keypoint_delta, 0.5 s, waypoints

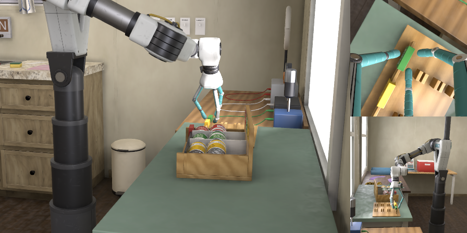R 146 391 1779, 7 93 37, 98 1 -20, 39, tips 0 -26 199, 23 13 199, -23 13 199. Base. Camera 441, 0 21 98, 100 -1 0

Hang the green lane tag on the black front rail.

R500500500517500497483500503t500510500i492496500m508496500 B500500500
